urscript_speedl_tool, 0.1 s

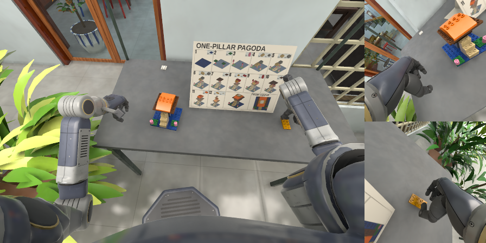R 497 607 367, 0 100 -1, 99 -1 -11, 12, tips 17 28 107, 18 66 108, 6 43 74, -10 40 66, -21 39 60. L -252 556 366, 1 100 1, -23 2 -97, 23, tips 15 -20 125, 15 -73 125, 6 -43 74, -10 -40 66, -22 -39 59. Base. Camera 644, 0 86 51, 100 0 0

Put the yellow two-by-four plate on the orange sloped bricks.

speedl(in_tool([0.008, -0.006, 0.089, 0.00, 0.00, 0.00]), a=5) # right
rq_move(225) # right
set_thumb([0.000, 0.000, 0.000]) # right
set_index([0.000, 0.000, 0.000]) # right
set_middle([0.000, 0.000, 0.000]) # right
set_ring([0.000, 0.000, 0.000]) # right
set_little([0.000, 0.000, 0.000]) # right
speedl(in_tool([0.000, 0.000, 0.000, 0.00, 0.00, 0.00]), a=5) # left
rq_move(194) # left
set_thumb([0.000, 0.000, 0.000]) # left
set_index([0.000, 0.000, 0.000]) # left
set_middle([0.000, 0.000, 0.000]) # left
set_ring([0.000, 0.000, 0.000]) # left
set_little([0.000, 0.000, 0.000]) # left
set_base([0.000, 0.000, 0.00])
